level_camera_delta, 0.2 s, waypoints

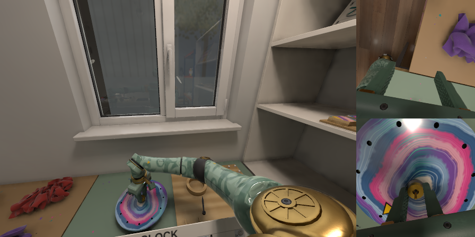R -179 576 421, 0 100 0, -38 0 -92, 27. L -586 395 16, 0 100 -1, -17 1 99, 70. Base. Camera 638, 0 35 94, 100 0 0

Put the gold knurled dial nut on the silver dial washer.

R501500500500495500510 L500500500 B500500500
